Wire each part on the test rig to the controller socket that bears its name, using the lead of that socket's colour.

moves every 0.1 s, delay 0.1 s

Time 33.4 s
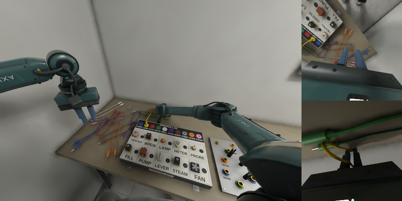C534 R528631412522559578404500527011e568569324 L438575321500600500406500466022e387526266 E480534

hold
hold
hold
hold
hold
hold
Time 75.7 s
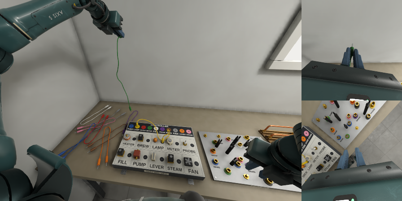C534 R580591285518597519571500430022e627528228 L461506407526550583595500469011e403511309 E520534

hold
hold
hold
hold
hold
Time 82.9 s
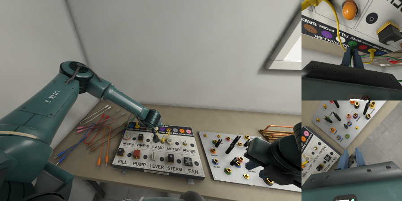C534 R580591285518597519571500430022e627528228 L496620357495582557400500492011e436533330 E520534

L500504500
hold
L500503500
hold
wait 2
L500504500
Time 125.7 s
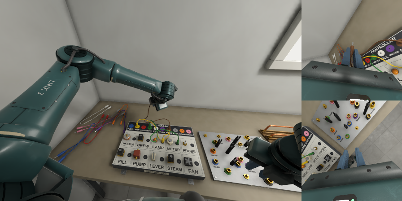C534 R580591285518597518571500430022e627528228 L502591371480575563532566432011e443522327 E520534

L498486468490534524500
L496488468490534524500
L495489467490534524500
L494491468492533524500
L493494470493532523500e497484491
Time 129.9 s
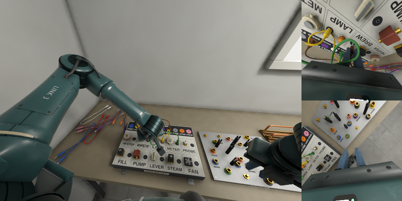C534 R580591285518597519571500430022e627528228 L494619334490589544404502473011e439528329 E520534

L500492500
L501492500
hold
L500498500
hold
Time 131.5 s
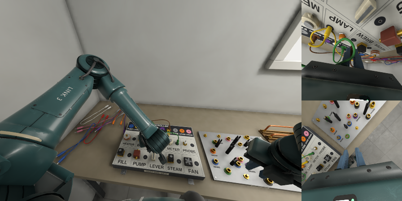C534 R580591285518597519571500430022e627528228 L494616333484576563404502474011e451528329 E520534

hold
hold
L500502500
L500503500
L500504500
L500504500
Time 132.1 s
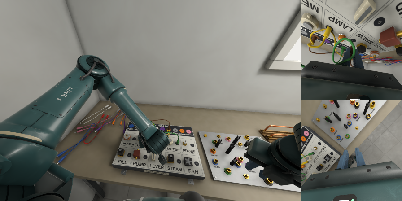C534 R580591285518597519571500430022e627528228 L494617333484576563404502474011e451529329 E520534

L500505500
L500505500
L500504500
L500505500
L500507500
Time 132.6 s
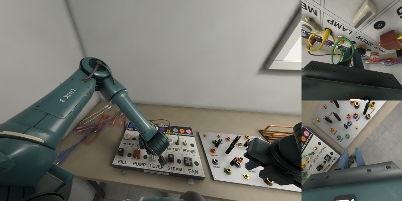C534 R580591285518597519571500430022e627528228 L494619333484576563404502474011e452530329 E520534

L500500501499500500500
hold
hold
hold
hold
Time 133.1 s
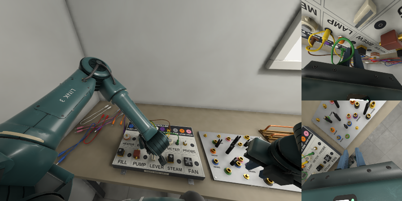C534 R580591284518597518571500430022e627528228 L494619333484576563404501474011e452530329 E520534

L500500500
hold
L500502500
L500503500
L500504499
hold
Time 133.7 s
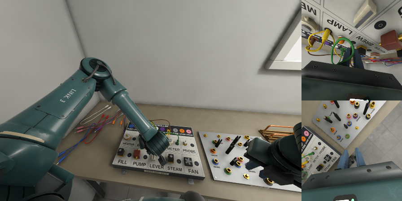C534 R580591285518597519571500430022e627528228 L494619334484576563404502474011e452530329 E520534

hold
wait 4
L500504498
L499504499
L499503499
L500502500
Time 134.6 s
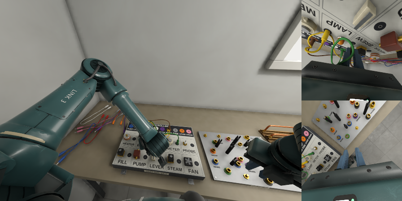C534 R580591285518597519571500430022e627528228 L494620333484576563404502474011e453531329 E520534

hold
L501502499
L501503499500500500500
L500504500
L500504500500500500500
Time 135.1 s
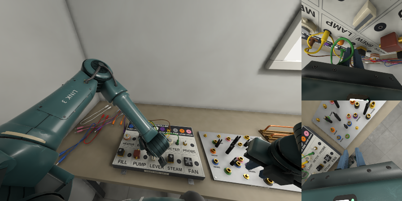C534 R580591285518597519571500430022e627528228 L494620333484575564404502473011e453531329 E520534

L500505500
L500505500500500500500
L500506500500500500500
L500508500500500500500
hold
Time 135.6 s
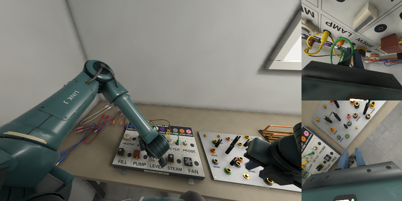C534 R580591285518597519571500430022e627528228 L494621334483574565404502473011e454532330 E520534

L499509500499500501500
L499510500499500501500
L499508500500500501500
L499507500
L499508500
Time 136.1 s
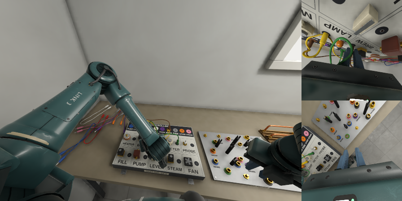C534 R580591285518597519571500430022e627528228 L494622334482572567404501473011e456533329 E520534

L499509500499500501500
L499508500500500501500
L499507500
L498507500500500500500
L498508501500500500500
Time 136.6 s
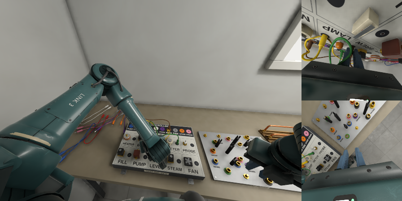C534 R580591285518597519571500430022e627528228 L494623334481571568404500473011e457535330 E520534

L498509501
L499510501499500501500
L498510501499500501500
L498510500499500500500
L498510500499500500500
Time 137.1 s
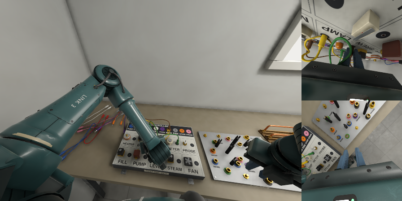C534 R580591285518597519571500430022e627528228 L494623335480568571404501473011e459536330 E520534

L498510501499500501500
L498510501499500501500
L498510501500500500500
L498510501499500500500
hold
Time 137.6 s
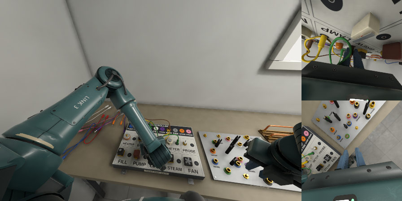C534 R580591285518597519571500430022e627528228 L494623335480565573404501473011e461537329 E520534

L498511501
L500501501500500500500
hold
hold
hold
hold
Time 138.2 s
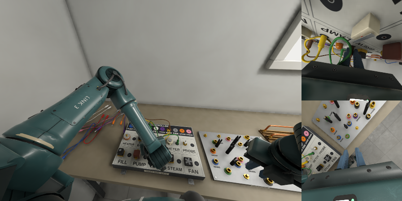C534 R580591285518597519571500430022e627528228 L494623334480564574404501473011e462537329 E520534

L500501501500500500510
L500501501500500500506
hold
hold
L500499500
L501497498
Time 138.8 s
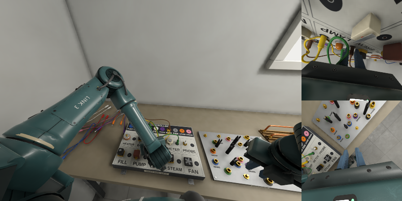C534 R580591285518597519571500430022e627528228 L494623335480564574404501473017e461537329 E520534

L502493494
L503485489
L504477487
L504467487
L503459489
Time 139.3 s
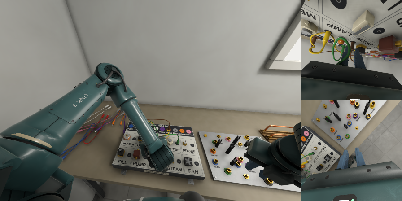C534 R580591285518597519571500430022e627528228 L495618331480564574404501473017e462533328 E520534

L501456494
L500457498500500500505
L500468499
L500480500
L500491501
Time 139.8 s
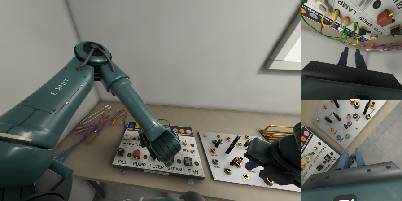C534 R580591285518597519571500430022e627528228 L496595327480565574404501473022e457519326 E520534

L500498500
hold
hold
hold
hold
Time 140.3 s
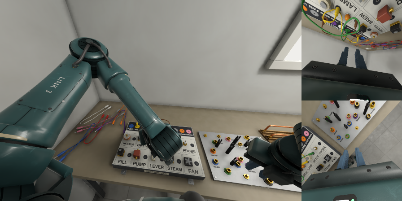C534 R580591285518597519571500430022e627528228 L496593327480565574404501473022e456517325 E520534

hold
hold
B499503496
B498508489
B497514480
B497521471
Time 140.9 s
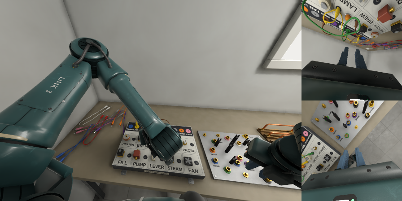C534 R580591285518597519571500430022e628528229 L496593327480564574404501473022e456517325 E520534

B496526463
B495530457
B494533454
L500500500 B494534452
B494534452
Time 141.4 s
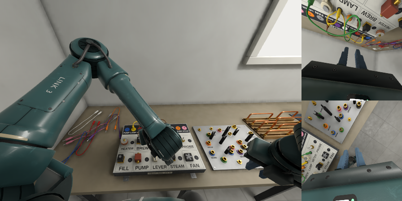C534 R580591285518597519571500430022e629528230 L496593327480564574404501473022e456517324 E520534

B494533454
B495530457
B496526462
B496522469
B497516478
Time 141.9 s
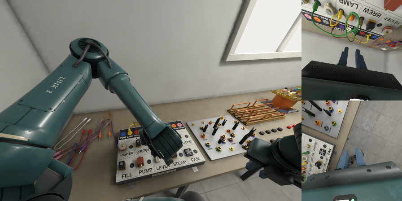C534 R580591285518597519571500430022e629528229 L496593327480565574404501473022e456517325 E520534

B498509487
hold
hold
hold
hold
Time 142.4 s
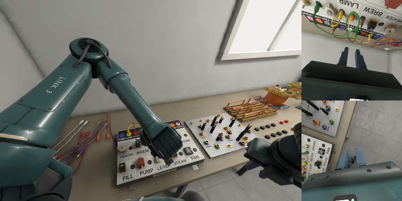C534 R580591285518597519571500430022e627528228 L496593327480565574404501473022e456517325 E520534

hold
E505500
E524500
E551500
E572500
E573500
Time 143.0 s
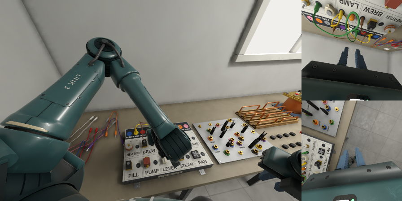C534 R586591274520597516562500421022e626528211 L508593327490565576401501485022e468517330 E527534

E552500
hold
hold
hold
hold
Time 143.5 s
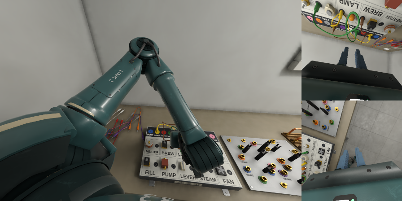C534 R594591253523597511543500410022e619528183 L529593322506565576400501508022e491517333 E540534

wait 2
L496493504496500500510
L490485509491500500500
L482477516484499501500
L475472522478499502500
L470474526473499502500
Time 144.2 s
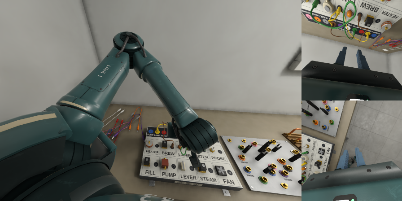C534 R594591253523597511543500410022e619528183 L526587326506574567400501507032e476513338 E540534

L467479528469499502500
L465488529467500502500
L463497530466500501500
L462509530466500502500
L463518529467500502500
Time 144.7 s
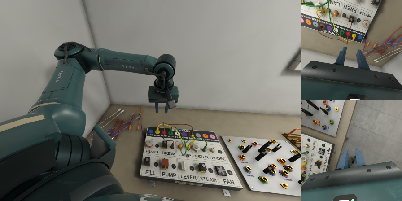C534 R594591253523597511543500410022e619528183 L508578341503599515400502505032e431523340 E540534

L466527527468500502500
L468533526470499502500e500516503
L470539525472499502500e510515507
L472543524474500502500e519517510
L474547522477500501500e527522513
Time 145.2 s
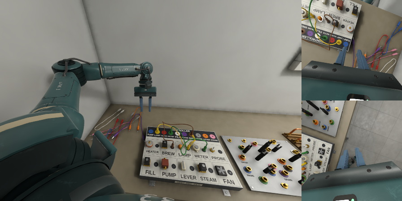C534 R594591253523597511543500410022e619528183 L490593356500590457400502502032e426535340 E540534

L477548521479500501500e535527513
L480546516483500501500e538530511
L485543512488500501500
L490531506494500501500
L495519502
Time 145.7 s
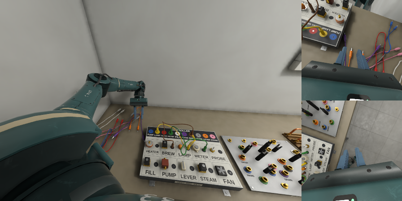C534 R594591253523597511543500410022e619528183 L478618365499568427400501502032e444550346 E540534

L498509501
L499503500
L500500500500500500500
hold
hold
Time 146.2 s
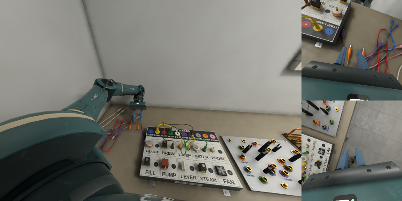C534 R594591253523597511543500410022e619528183 L476623366499567426400500502032e447554346 E540534

L500504498500500500490
L501509496
L501515495
L502518494
L501517496
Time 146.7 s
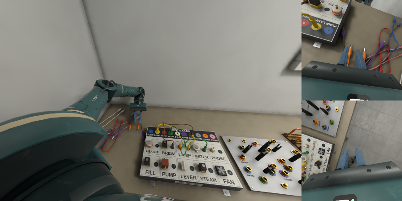C534 R594591253523597511543500410022e619528183 L477627364499567426400500502022e447555346 E540534

L500515499
L500510500
L500506500
L500502500
hold
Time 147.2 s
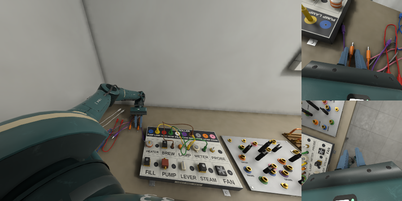C534 R594591253523597511543500410022e619528183 L477633363499567425400500502021e449559345 E540534

L500502500500500501479
hold
hold
hold
L498500500
